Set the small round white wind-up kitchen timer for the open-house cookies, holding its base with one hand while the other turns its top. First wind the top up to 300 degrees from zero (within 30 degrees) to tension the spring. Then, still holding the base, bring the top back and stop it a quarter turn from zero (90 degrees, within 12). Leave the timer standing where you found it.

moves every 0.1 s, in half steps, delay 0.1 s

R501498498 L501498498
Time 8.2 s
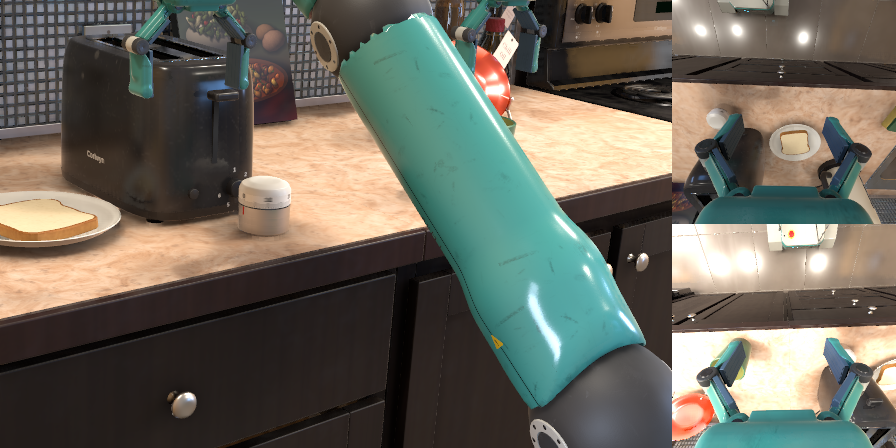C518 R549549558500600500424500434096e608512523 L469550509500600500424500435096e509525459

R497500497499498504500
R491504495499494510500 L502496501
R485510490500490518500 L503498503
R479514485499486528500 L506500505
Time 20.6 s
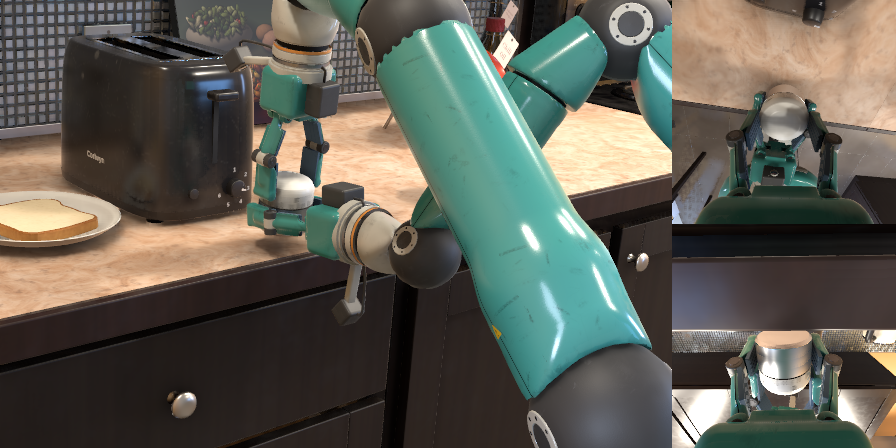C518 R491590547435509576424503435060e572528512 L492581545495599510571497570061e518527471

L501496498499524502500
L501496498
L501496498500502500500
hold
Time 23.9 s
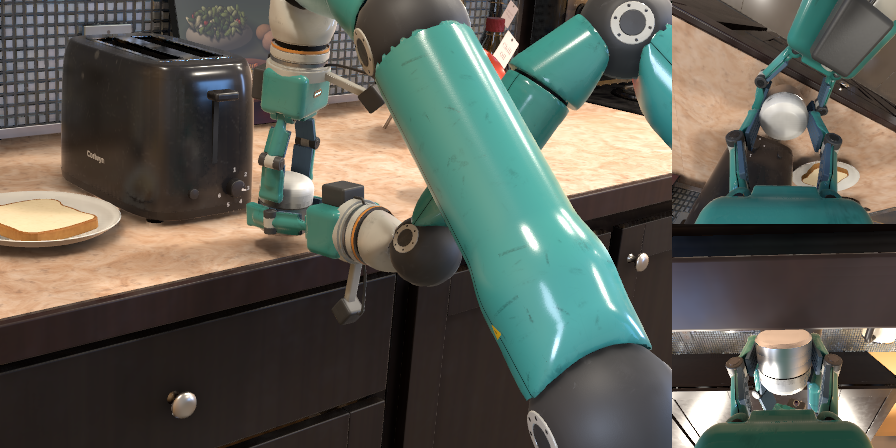C518 R490590547435509575425502434060e573528512 L492581545496599510458507410061e518527471

hold
hold
hold
L501494498
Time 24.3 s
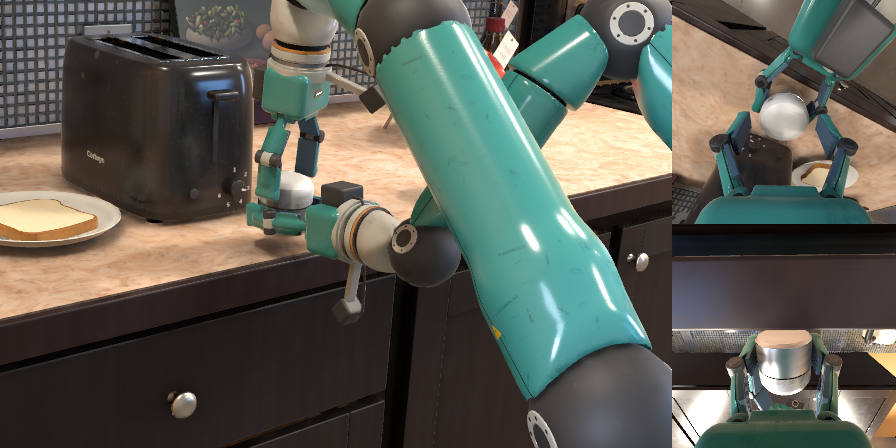C518 R490590547435509576424503435060e572528512 L492581545495599509458507409082e518528472

L503484497
L502470494500500500514
R499496504499500502500 L501452490
R494498513497500500500 L500440484
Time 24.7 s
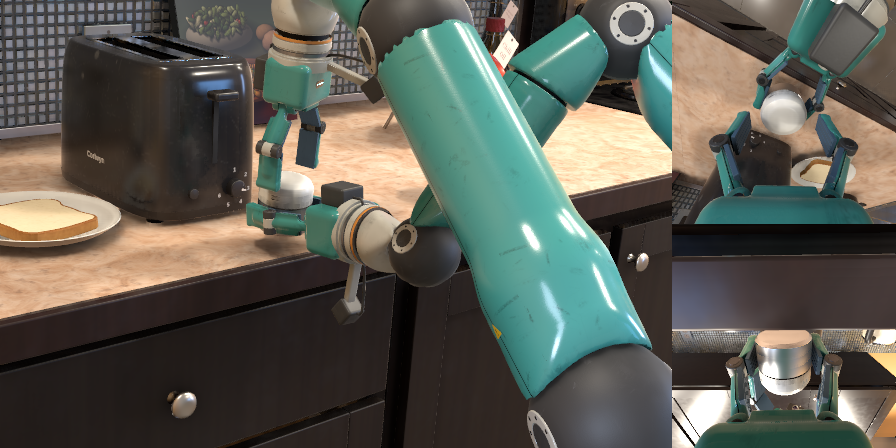C518 R490590547435509575424503435060e572528512 L492577545495599509458506409084e519527472

R487500528494500498500 L498436477
R480500538491500495500 L494442471
R478504544491500495500 L487452463
R479508543491500495500 L484464460
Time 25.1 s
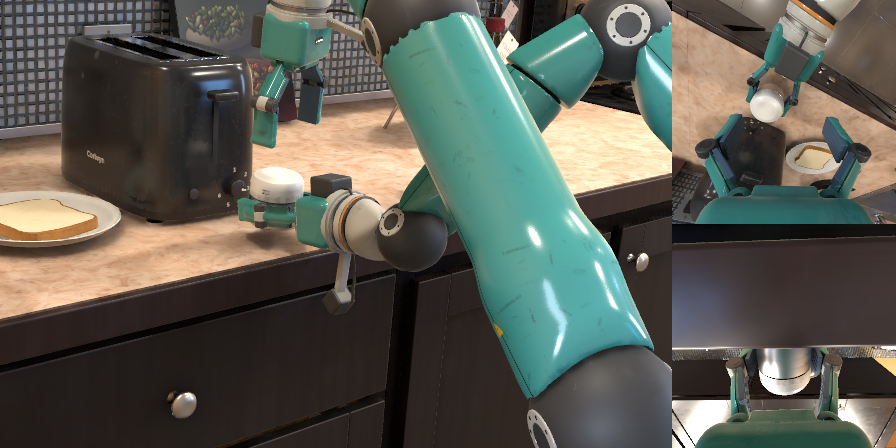C518 R487591554436514575424501435060e573529515 L491565540495599510458507409096e520525470

R485516532493500496500 L484478463
R492518519 L488488468
R495516509 L491494477
R499508502 L495496485
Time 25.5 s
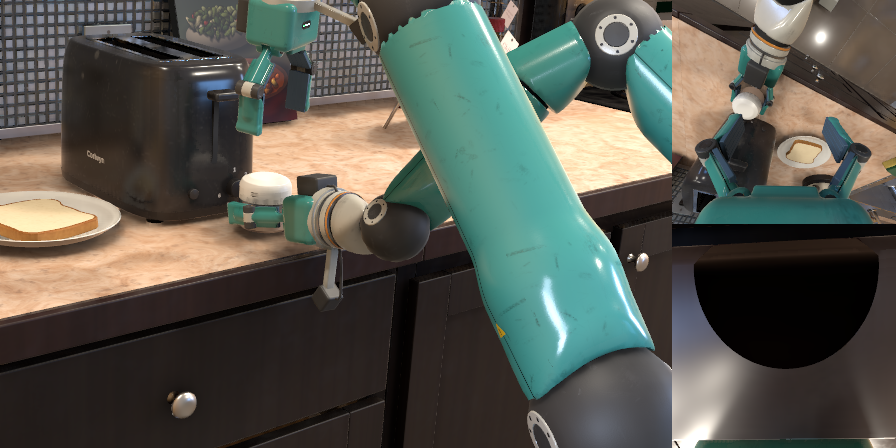C518 R484595560436519574424500435060e572532519 L488561532495599510458507409096e518521463

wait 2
R501498498
hold
R501498498500500500522
hold
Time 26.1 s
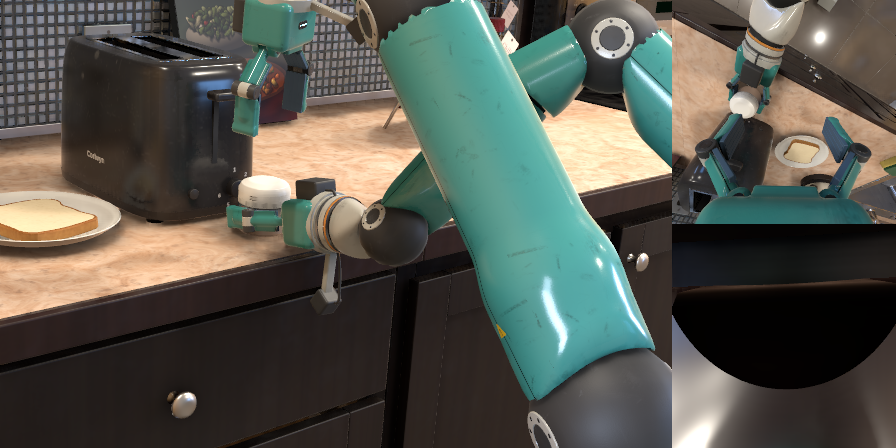C518 R484596561436519574424500435060e572533519 L487561531495599509458507409096e518521462

hold
R500498500
hold
hold
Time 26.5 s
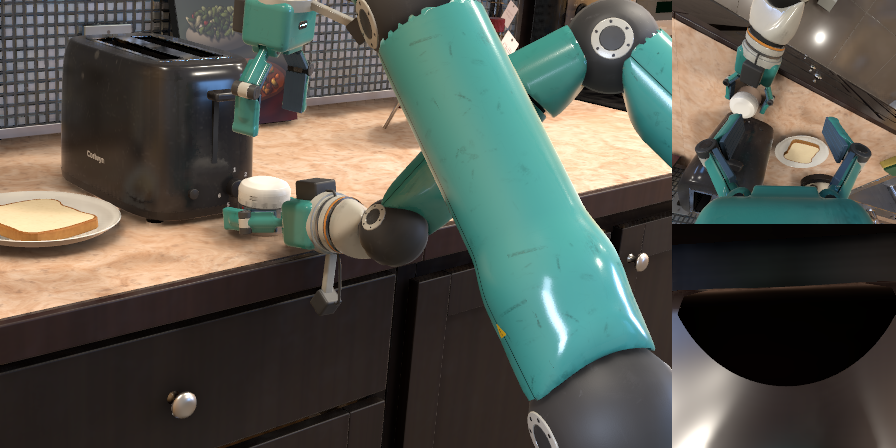C518 R484596561436519574424500435082e571533519 L487561531495599509458506409096e518521462

R503498497500500500514
R508496491
R516492482
R529488467
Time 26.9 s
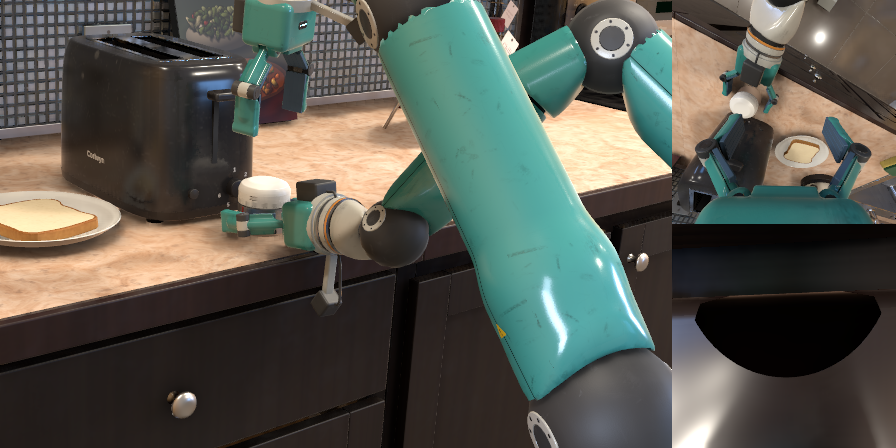C518 R484596560436519574424500435096e572533519 L487561531495599509458506409096e518521462

R542486454
R547484448
R547482448
R543484453500500500500
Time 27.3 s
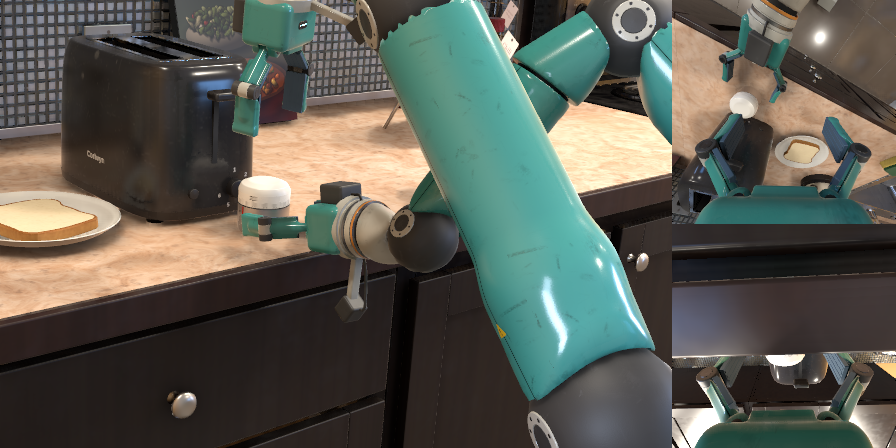C518 R492594551436519574424500435096e575527515 L487561531495599509458506409096e518521462

R537486460
R525488471
R516490482
hold
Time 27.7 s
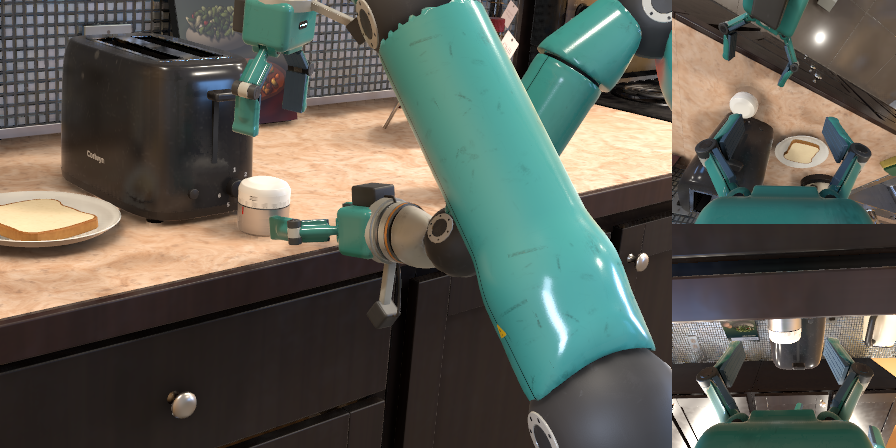C518 R499591543436519574425500434096e578522510 L487561531495599509458506409096e518521462

hold
R501498498
hold
hold
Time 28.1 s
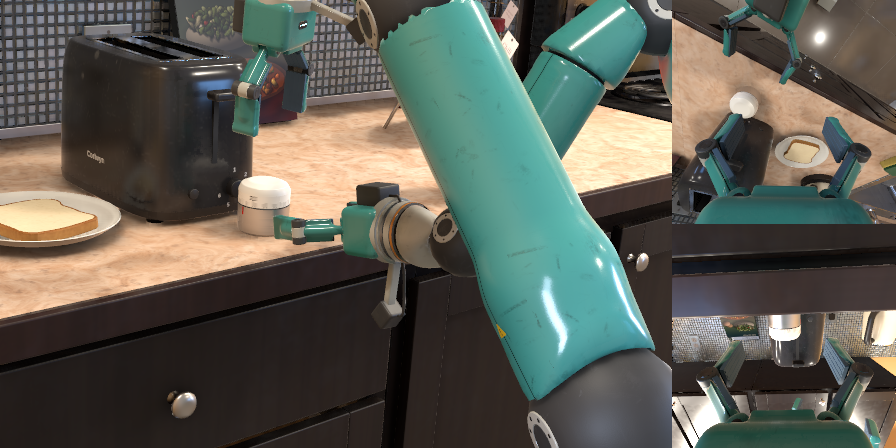C518 R500591542436519574424500435096e579522510 L487561531495599509458506409096e518521462

hold
hold
hold
hold
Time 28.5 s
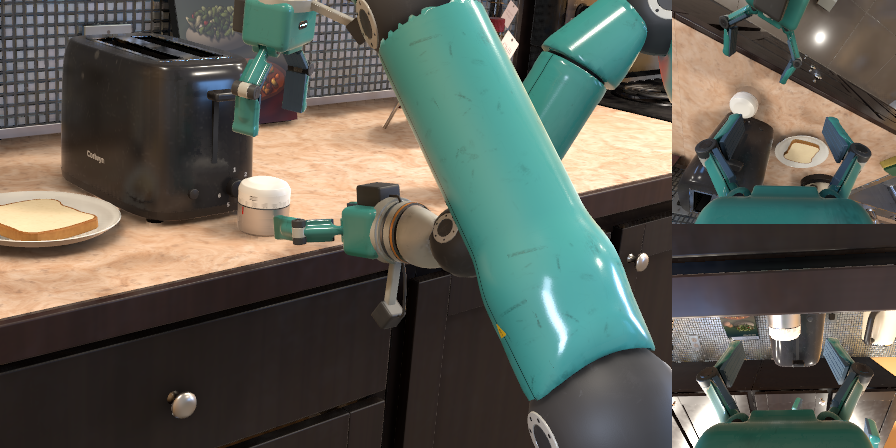C518 R500591542436519574424500435096e579522509 L487561531495599509458506409096e518521462

hold
hold
hold
